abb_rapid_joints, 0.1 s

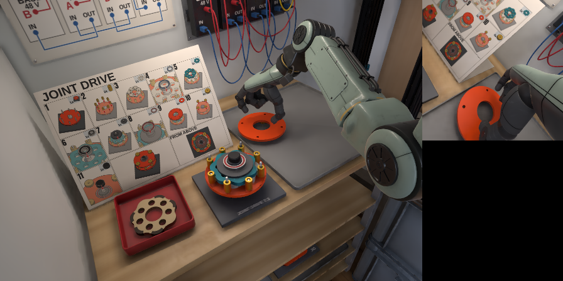R joints 21 24 82 25 -78 -43, 686 -133 64, 0 0 -100, 93 38 0, 52, tips 21 10 140, 20 106 138, 7 55 100, -13 48 85. Torso joints 681. Base. Camera 155 265 504, 72 -31 -62, -48 -87 -11
MoveAbsJ [21.5,23.7,81.9,24.9,-78.2,-42.7], vmax, fine, tool0;
g_MoveTo 51.6;
Set_thumb [20.9,9.9,140.5];
Set_index [20.2,106.0,138.2];
Set_middle [7.4,55.3,99.8];
Set_ring [-13.4,48.0,84.8];
Set_torso [681.0];
Set_base [0.0,0.0,0.0];

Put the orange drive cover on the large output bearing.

g_MoveTo 115.2;
Set_thumb [19.9,-39.8,130.3];
Set_index [26.9,151.4,127.8];
Set_middle [4.7,136.8,132.2];
Set_ring [-18.6,124.9,131.7];
Set_base [0.1,0.0,0.0];
